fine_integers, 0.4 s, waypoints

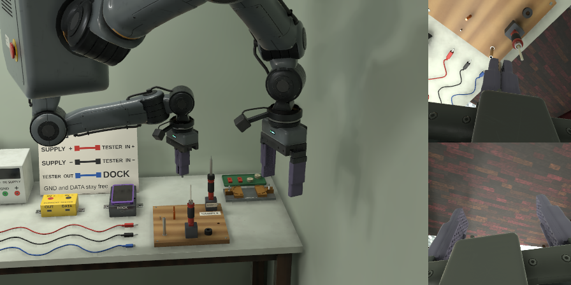R 350 -404 410, 0 0 -100, 0 -100 0, 94. L 365 140 215, 0 1 -100, 16 -99 -1, 5. Base. Camera -292 -1397 948, 41 84 -36, 90 -44 0
34999,-40363,40995,31412,2,-1,9400,36457,14004,21485,-31256,-2581,-30,529,0,0,0

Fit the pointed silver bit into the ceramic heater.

34997,-40375,40993,31417,2,2,9400,37579,10697,22424,-31271,-2580,23,15,-1,-2,-2
